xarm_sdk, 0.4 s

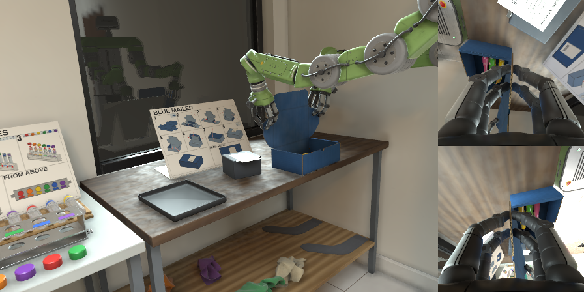R 692 -157 187, 5 30 -95, -98 19 1, 0, tips 18 -7 146, 18 6 146, -18 8 147, -18 -5 146. L 693 157 188, 5 -30 -95, 98 17 -1, 0, tips 18 8 147, 18 -6 146, -18 -7 147, -18 6 146. Base. Camera -193 1088 426, 77 -59 -24, -62 -78 -7
right.set_servo_cartesian([692.5, -157.2, 187.0, 179.6, 17.7, -100.9])
right.set_gripper_position(0)
right.move_thumb(18.5, -6.8, 146.2)
right.move_index(18.4, 6.4, 145.6)
right.move_middle(-18.4, 7.6, 146.5)
right.move_ring(-18.4, -5.4, 146.0)
left.set_servo_cartesian([692.9, 156.7, 187.6, -179.6, 18.0, 100.1])
left.set_gripper_position(0)
left.move_thumb(18.3, 7.7, 146.7)
left.move_index(18.4, -6.1, 146.5)
left.move_middle(-18.4, -7.4, 146.6)
left.move_ring(-18.4, 6.4, 146.2)
base.move(0.0, 0.0, 0.0)

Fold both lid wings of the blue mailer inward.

right.set_servo_cartesian([670.1, -146.3, 185.7, 180.3, 18.2, -130.7])
right.move_thumb(18.4, 23.8, 125.8)
right.move_index(18.4, -33.6, 114.7)
right.move_middle(-18.4, -34.6, 113.2)
right.move_ring(-18.4, 33.1, 115.5)
left.set_servo_cartesian([669.3, 147.1, 186.1, -180.1, 18.4, 130.1])
left.move_thumb(18.3, -24.3, 124.7)
left.move_index(18.4, 33.9, 114.5)
left.move_middle(-18.4, 34.6, 113.6)
left.move_ring(-18.4, -33.6, 114.2)
base.move(-0.2, -0.1, 0.0)
